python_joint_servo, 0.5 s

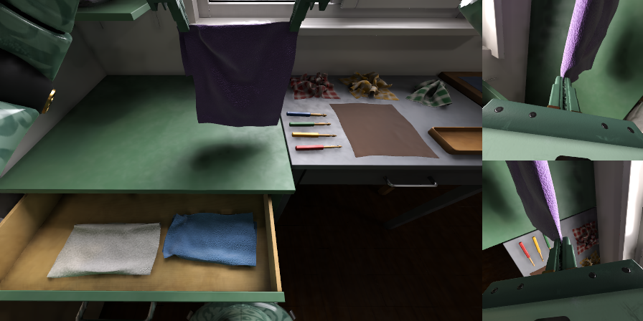R joints 123 20 -72 74 115 -120 2, 680 -117 1089, 51 2 -86, 86 -2 51, 2. L joints 111 16 -51 75 111 -141 10, 678 125 1089, 51 -2 -86, -86 -1 -51, 3. Torso joints 170. Base. Head 0 52. Camera 222 0 1193, 61 0 -79, 0 -100 0
right.servo_j([2.149, 0.352, -1.263, 1.287, 2.001, -2.088, 0.036])
right.gripper.move(0.002)
left.servo_j([1.940, 0.272, -0.883, 1.313, 1.934, -2.463, 0.173])
left.gripper.move(0.003)
torso.move(0.170)
base.move(0.000, 0.000, 0.000)
head.move(0.000, 0.908)

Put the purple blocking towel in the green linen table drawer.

right.servo_j([2.152, 0.352, -1.265, 1.293, 2.002, -2.089, 0.043])
right.gripper.move(0.000)
left.servo_j([1.940, 0.279, -0.884, 1.323, 1.940, -2.465, 0.179])
left.gripper.move(0.000)
base.move(-0.033, 0.019, 0.042)
